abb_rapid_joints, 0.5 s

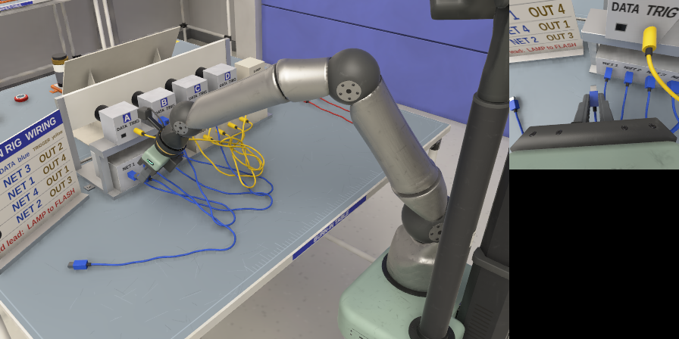R joints -50 26 -23 94 5 25 9, 614 323 98, 58 20 -79, 33 -94 0, 15. Torso joints 408. Base. Camera -270 861 752, 58 -60 -54, -73 -68 -2
MoveAbsJ [-49.5,25.6,-23.3,93.9,5.2,25.2,8.6], vmax, fine, tool0;
g_MoveTo 14.8;
Set_torso [408.3];
Set_base [0.0,0.0,0.0];

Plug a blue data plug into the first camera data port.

MoveAbsJ [-55.4,31.0,-35.2,77.3,0.9,41.8,27.2], vmax, fine, tool0;
g_MoveTo 0.0;
Set_base [-0.1,0.0,0.0];
